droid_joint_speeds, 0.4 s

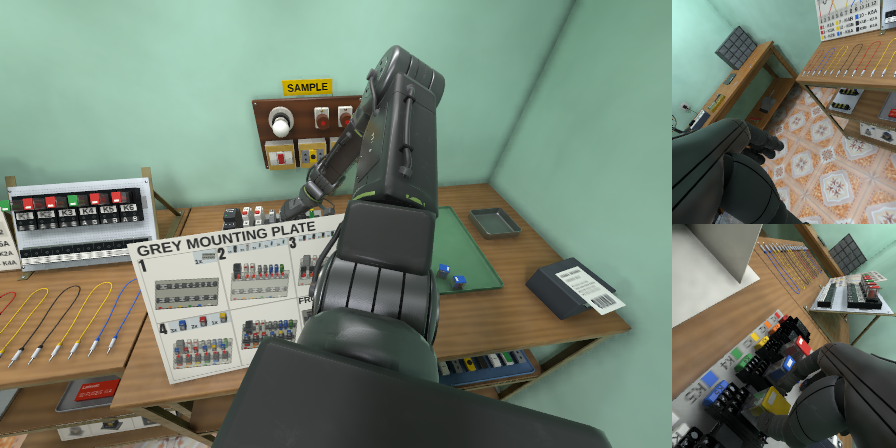R joints -1 113 -59 95 27 25 51, 329 -571 878, 7 -10 -99, 91 41 2, 8, tips 19 25 105, 18 53 106, 6 38 52, -8 36 47, -18 35 43. L joints 140 61 -123 114 87 -68 52, 507 257 1161, 0 0 -100, -100 0 0, 81, tips 13 10 103, 18 -89 104, 3 -90 105, -11 -90 102, -24 -88 86. Torso joints 731. Base. Head -75 43. Camera 74 -81 1406, 19 -71 -68, -97 -26 0

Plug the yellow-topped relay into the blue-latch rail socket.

[-0.03, -0.06, 0.03, -0.05, -0.02, -0.01, 0.00, 1.00, 0.000, 0.016, -0.010, 0.003, -0.013, -0.010, 0.000, 0.000, 0.000, 0.000, 0.000, 0.000, 0.000, 0.000, 0.000, 0.00, -0.01, 0.00, -0.01, 0.00, 0.00, 0.00, 0.00, 0.000, 0.000, 0.000, 0.000, 0.000, 0.000, 0.000, 0.000, 0.000, 0.000, 0.000, 0.000, 0.000, 0.000, 0.000, 0.000, 0.000, 0.000, 0.000, 0.00, 0.00]
